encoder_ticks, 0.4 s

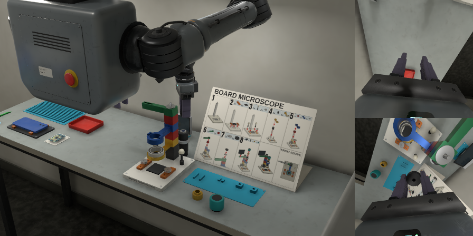R joints 102 19 -116 111 -65 3 -134, 405 -74 241, 0 0 -100, 72 69 0, 35. L joints 96 45 -123 103 -61 -2 -124, 454 276 177, 0 0 -100, -100 0 0, 38. Torso joints 513. Base. Camera -789 -844 914, 74 50 -44, 55 -83 -2
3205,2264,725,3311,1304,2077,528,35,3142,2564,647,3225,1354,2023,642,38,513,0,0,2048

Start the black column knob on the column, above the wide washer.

3269,2144,740,3222,1311,2182,262,27,3144,2565,648,3227,1352,2024,643,38,512,0,0,2048
